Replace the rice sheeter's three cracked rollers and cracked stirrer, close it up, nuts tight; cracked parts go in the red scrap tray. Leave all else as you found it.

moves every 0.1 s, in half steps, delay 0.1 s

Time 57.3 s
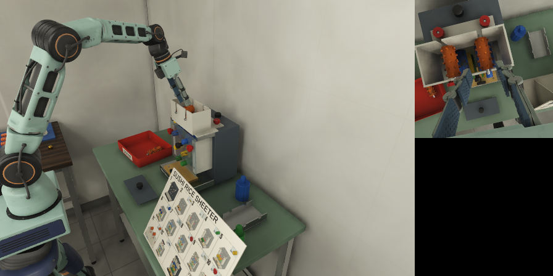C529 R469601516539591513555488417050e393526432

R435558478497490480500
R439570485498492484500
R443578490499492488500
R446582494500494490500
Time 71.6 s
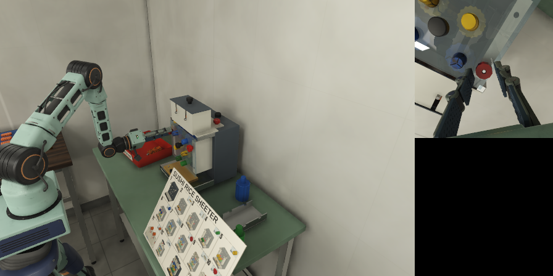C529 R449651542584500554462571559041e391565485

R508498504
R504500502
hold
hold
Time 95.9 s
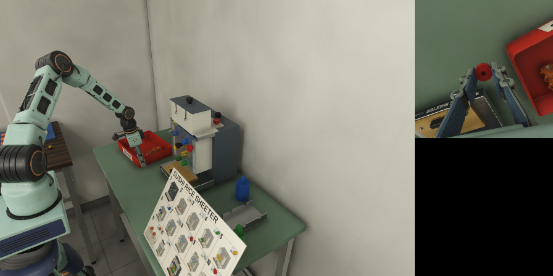C529 R415691538512599507458499591028e366559485

R487546492490504517500
R495548496496502508500
R496544498
R500532500501500502500
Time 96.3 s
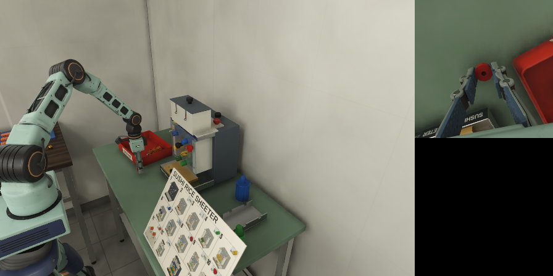C529 R412702537502600501460500592028e374568490

R500518500
hold
R500502500
hold
hold
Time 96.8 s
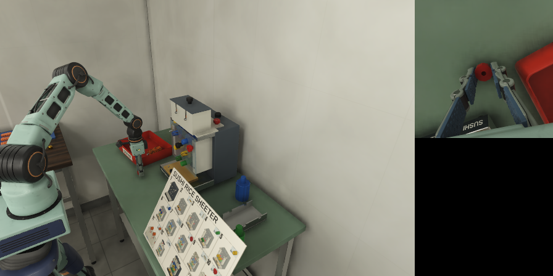C529 R412705537501600501460499592029e375569490

R500500500499500498517
hold
R500500500500500500500
hold
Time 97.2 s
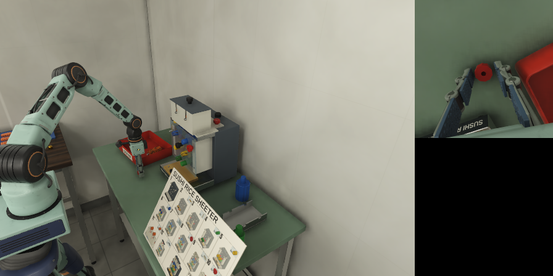C529 R412705537502600501460500592046e374569491

hold
R500492500
R500480500
R501464492502500499500
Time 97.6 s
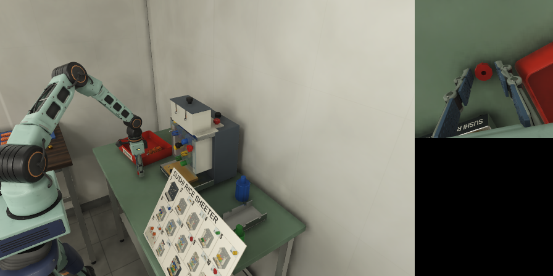C529 R412703537501600501461500592046e374569490

R501454482502500496495
R501446464506500491500
R503446446507498485500
R504450428509498481500
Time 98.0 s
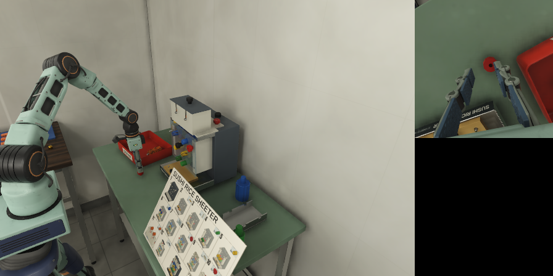C529 R413693531506600504460498592041e371560485

R504460418509498479500
R506472409511498477500
R506482409511498477500
R506492416509498479500
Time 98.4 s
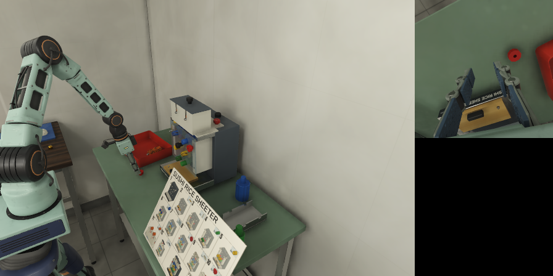C529 R414685513522597513458497591041e365544473

R506500426509500481500
R504504448507500485500
R504504468503500490500
R501502484
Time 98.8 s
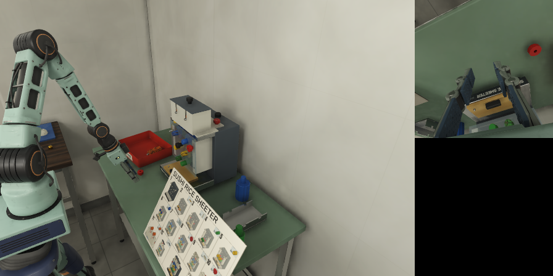C529 R415685499534592520457496590041e366539467

hold
hold
hold
B500501500
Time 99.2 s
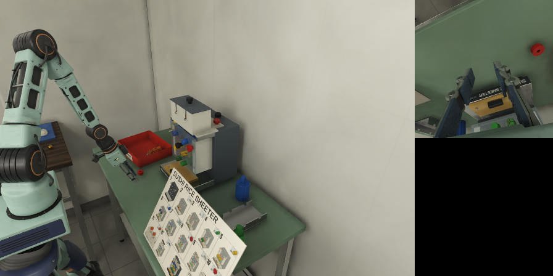C529 R415685498534592519457497590041e365539467

B500504500
B500508500
B500513500
B499517500
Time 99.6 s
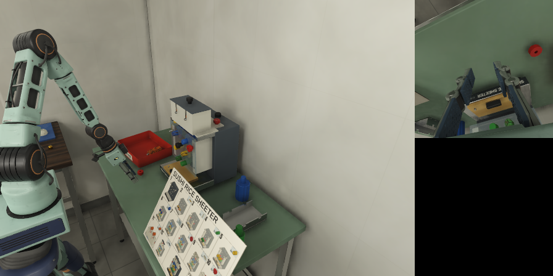C529 R413685501534592519457497590041e364539469

B499521500
B499525499
B500528499
B499531500
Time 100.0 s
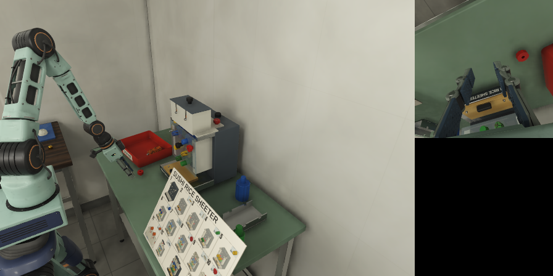C529 R407685509534592519458497590041e358539478

B499533500
R500500500 B499535499
B499536499
B499537500
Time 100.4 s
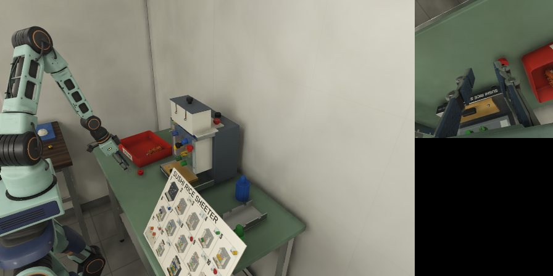C529 R399685522534592519458497591041e350539490

B499537500
B499539500
B499538499
B499536499
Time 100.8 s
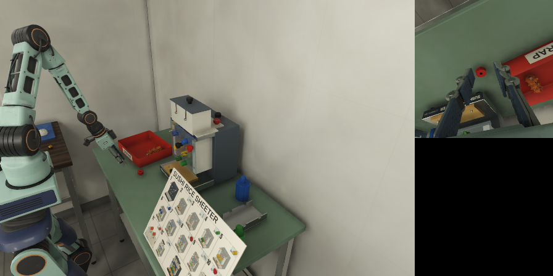C529 R390685535534592519458497591041e340539504

B499534499
B499532500
B499530500
B499527500
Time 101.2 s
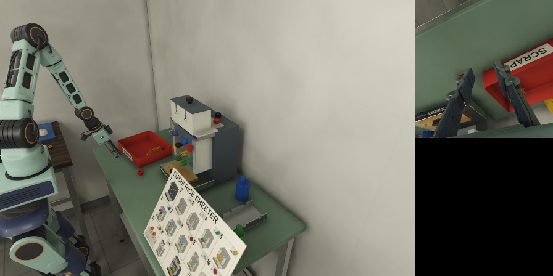C529 R382685547534592519458497591041e332539516

B500524500
B500520500
B500516499
B499512499
